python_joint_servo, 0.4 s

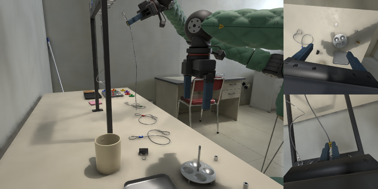R joints 115 38 -91 86 68 -60 47, 1000 -165 484, 85 14 -51, -17 99 -1, 9. L joints 103 40 -91 91 99 -97 51, 849 203 211, 0 0 -100, 0 100 0, 110. Torso joints 459. Camera 1112 688 351, -19 -96 -23, -98 19 0
right.servo_j([2.008, 0.656, -1.596, 1.501, 1.192, -1.051, 0.815])
right.gripper.move(0.009)
left.servo_j([1.790, 0.702, -1.591, 1.582, 1.732, -1.686, 0.888])
left.gripper.move(0.110)
torso.move(0.459)

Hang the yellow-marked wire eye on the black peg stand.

right.servo_j([2.020, 0.632, -1.571, 1.464, 1.094, -0.985, 0.863])
right.gripper.move(0.000)
